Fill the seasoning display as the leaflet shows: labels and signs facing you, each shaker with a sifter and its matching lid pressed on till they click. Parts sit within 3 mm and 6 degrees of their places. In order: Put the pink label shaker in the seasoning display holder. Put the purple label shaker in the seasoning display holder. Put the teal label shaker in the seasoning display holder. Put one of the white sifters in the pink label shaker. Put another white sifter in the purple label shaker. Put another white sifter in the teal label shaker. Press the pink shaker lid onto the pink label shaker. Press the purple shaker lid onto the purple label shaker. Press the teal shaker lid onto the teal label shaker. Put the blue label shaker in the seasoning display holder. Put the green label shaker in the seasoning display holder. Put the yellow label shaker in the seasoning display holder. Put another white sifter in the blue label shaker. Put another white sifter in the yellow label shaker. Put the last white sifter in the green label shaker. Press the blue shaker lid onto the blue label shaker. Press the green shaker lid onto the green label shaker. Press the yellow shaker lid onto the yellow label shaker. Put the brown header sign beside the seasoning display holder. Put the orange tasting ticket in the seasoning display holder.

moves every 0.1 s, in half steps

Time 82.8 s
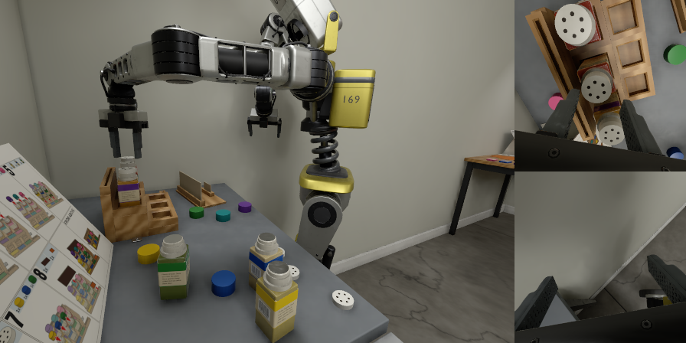C515 R512531509508576564599500487110e515426507 L410542415500600500600500493050e463483366

L562480428e549486415
L571498416e563496410
L573502415e571500414
L575502415e577502419
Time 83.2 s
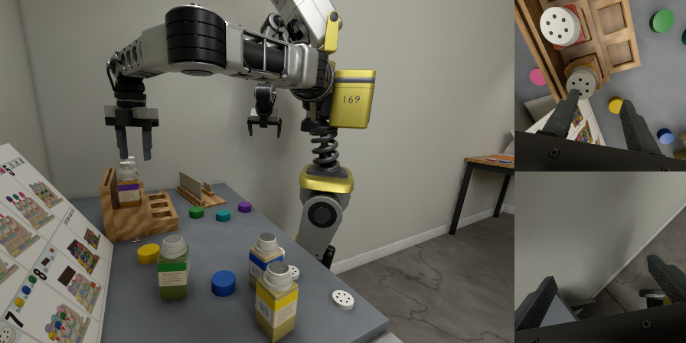C515 R512531509508576564599500487110e516426507 L426539397500600500600500494050e476482348

L575502413e584502427
L573500413e588500433
L573500415
L567502422
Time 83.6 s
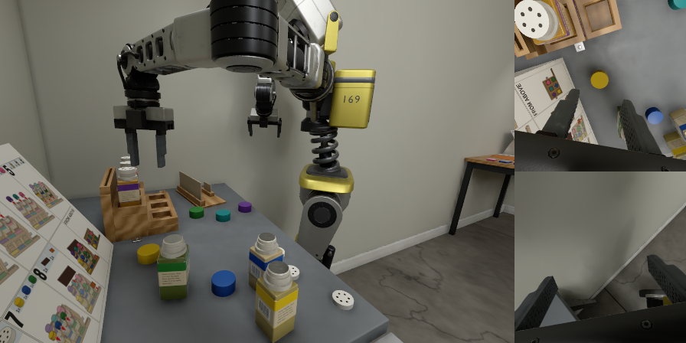C515 R512531509508576564599500487110e516426507 L441539379500600500600500494050e495482334

L558502432
L543500449
L530500466
L515500483
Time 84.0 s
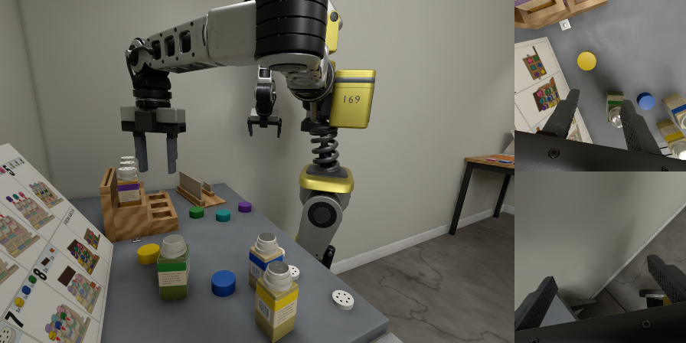C515 R512531509508576564599500487110e516426507 L450539369500600500600500494050e509482328

hold
hold
hold
B500500497
B500500490
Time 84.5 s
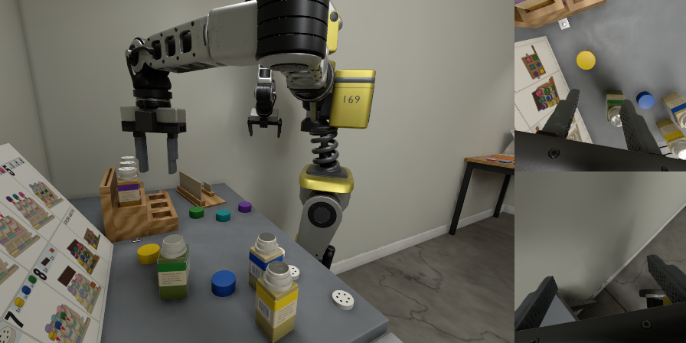C515 R513531509509576564599500487110e516426507 L449539369500600500600500493050e509482328

B500500478
L498500502 B500500466
B500500456
B500500447
